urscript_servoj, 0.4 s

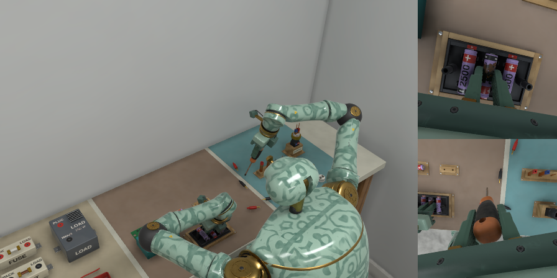R joints 151 54 -108 121 -104 106 -158, 452 -231 276, 29 1 -96, 14 -99 4, 33. L joints 99 18 -99 118 -149 101 64, 448 15 27, 34 -5 -94, -14 -99 0, 17. Torso joints 230. Base. Camera -365 853 1373, 56 -56 -61, -70 -72 2
servoj([2.6318, 0.9429, -1.8894, 2.1074, -1.8143, 1.8420, -2.7655]) # right
rq_move(179) # right
servoj([1.7297, 0.3151, -1.7294, 2.0676, -2.6088, 1.7691, 1.1187]) # left
rq_move(216) # left
set_torso([0.230])
set_base([0.000, 0.000, 0.0000])

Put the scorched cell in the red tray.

servoj([2.6330, 0.9431, -1.8889, 2.1082, -1.8141, 1.8427, -2.7652]) # right
rq_move(255) # right
servoj([1.7496, 0.3221, -1.7154, 2.0783, -2.5892, 1.7817, 1.1098]) # left
rq_move(255) # left
set_base([0.000, 0.000, 0.0001])
